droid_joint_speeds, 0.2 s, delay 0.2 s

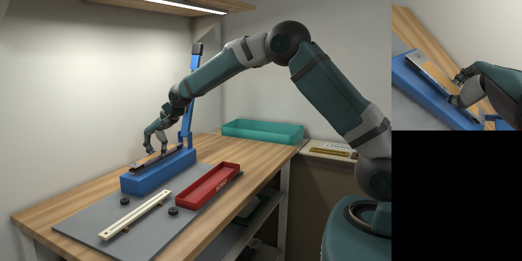R joints 6 33 85 24 -9, 718 -63 108, 0 -9 -100, 100 1 0, 30, tips 15 25 124, 23 70 125, 6 70 125. Torso joints 486. Base. Camera 100 649 435, 52 -81 -26, -85 -53 -4

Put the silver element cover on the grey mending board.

[0.00, -0.01, -0.01, 0.01, 0.00, 0.84, 0.000, 0.000, 0.000, 0.000, 0.000, 0.000, 0.000, 0.000, 0.000, 0.000, 0.000, 0.000, 0.00]
